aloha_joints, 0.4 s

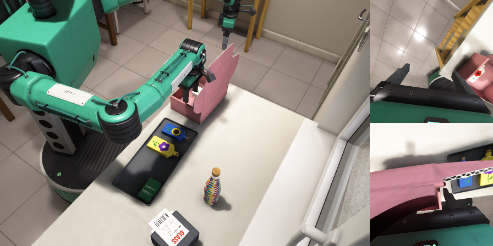R joints 98 17 -94 92 96 -88 94, 578 4 849, 1 0 -100, -33 -94 0, 60. L joints 95 49 -86 82 93 -98 34, 666 351 885, -1 0 -100, 0 -100 0, 110. Torso joints 460. Base. Camera 724 -764 1651, -13 61 -78, 97 23 2
[1.656, 0.853, -1.503, 1.438, 1.615, -1.710, 0.591, 1.00, 1.703, 0.296, -1.640, 1.608, 1.682, -1.535, 1.643, 0.54, 0.460, 0.000, 0.000, 0.000]

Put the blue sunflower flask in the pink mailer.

[1.656, 0.853, -1.503, 1.437, 1.615, -1.710, 0.590, 1.00, 1.678, 0.553, -1.672, 1.840, 1.642, -1.507, 1.583, 0.54, 0.460, 0.000, 0.000, 0.000]
